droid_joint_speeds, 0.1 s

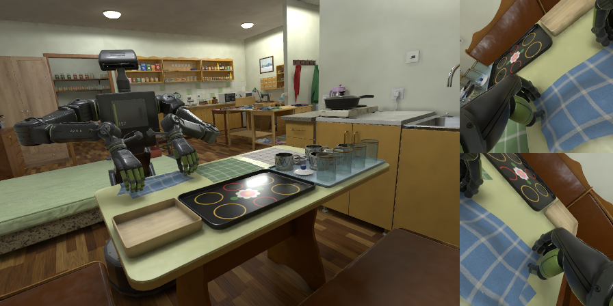R joints 78 34 -87 95 51 -61 50, 561 -83 32, 1 -1 -100, 94 33 0, 29, tips 15 25 125, 21 69 126, 4 69 125, -12 69 122, -28 72 110. L joints 51 29 -56 109 25 -98 65, 511 117 32, 0 0 -100, -99 -17 0, 28, tips 15 -26 124, 21 -69 126, 4 -69 126, -12 -70 122, -28 -72 109. Torso joints 291. Base. Camera 1454 -180 328, -85 47 -23, 50 86 -7

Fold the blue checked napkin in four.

[-0.05, 0.00, -0.01, -0.02, -0.04, 0.04, 0.00, 0.70, 0.000, 0.000, 0.000, 0.000, 0.000, 0.000, 0.000, 0.000, 0.000, 0.000, 0.000, 0.000, 0.000, 0.000, 0.000, -0.05, 0.01, -0.02, -0.01, -0.04, 0.05, 0.01, 0.70, 0.000, 0.000, 0.000, 0.000, 0.000, 0.000, 0.000, 0.000, 0.000, 0.000, 0.000, 0.000, 0.000, 0.000, 0.000, -0.001, 0.000, 0.000, 0.00]
